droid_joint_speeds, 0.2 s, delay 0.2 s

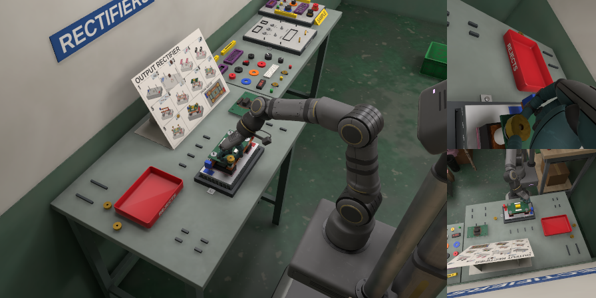R joints 8 7 -6 110 42 49 -80, 476 3 101, -1 0 -100, 73 68 0, 11, tips 13 22 90, 15 55 92, 5 37 55. Torso joints 421. Base. Camera 65 777 1032, 35 -62 -71, -87 -49 0

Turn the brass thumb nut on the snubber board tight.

[0.01, -0.19, 0.42, 0.21, -2.05, -0.43, 3.21, 1.00, 0.000, 0.000, 0.000, 0.003, -0.003, -0.005, 0.000, 0.000, 0.000, 0.000, 0.000, 0.000, 0.00]
